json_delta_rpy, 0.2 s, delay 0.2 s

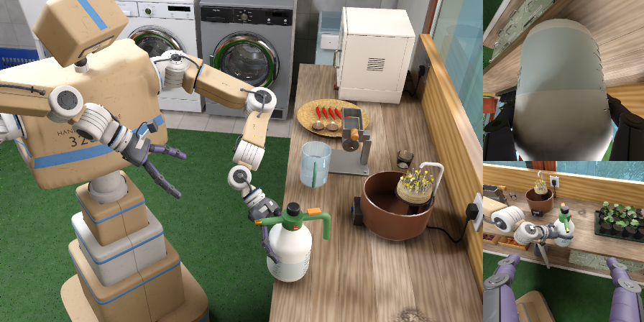R 430 62 383, 44 63 -64, 82 -58 0, 126, tips 0 -74 146, 0 74 147. L 595 298 119, 81 15 -57, -18 98 0, 109, tips 0 61 147, 0 -65 147. Camera 1223 -323 1081, -64 47 -61, 59 81 -1

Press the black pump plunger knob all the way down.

{"left": {"position": {"x": 25.2, "y": 36.2, "z": -0.7}, "grip": 0.75}}
